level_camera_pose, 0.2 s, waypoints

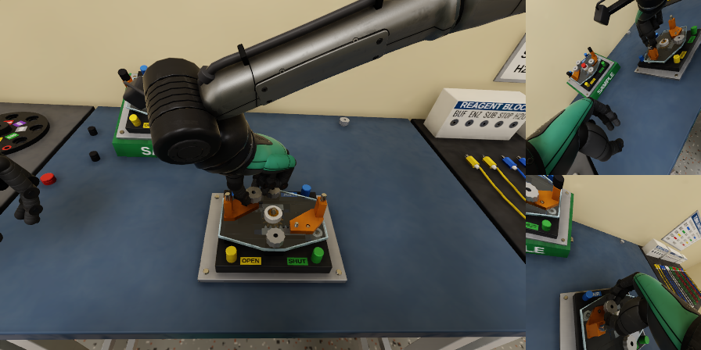R 1 298 275, 2 100 3, 63 -3 77, 19, tips 14 31 124, 24 64 125, 6 65 125, -10 43 56, -22 42 51. L -287 269 183, 0 100 0, -41 0 -91, 21, tips 15 -28 125, 24 -65 126, 6 -64 126, -10 -40 66, -22 -39 60. Base. Head -16 32. Camera 378, 4 69 73, 100 -6 0
R500574319502600503563497577019t500500500i500500500m500500500r500500500l500500500 L428567296500600500459500409021t500500500i500500500m500500500r500500500l500500500 B500500500 E500500

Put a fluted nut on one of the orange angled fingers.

R500574319500600503525497597020t499499500i500501500m500501500 Lt500501500r500500499 E499500
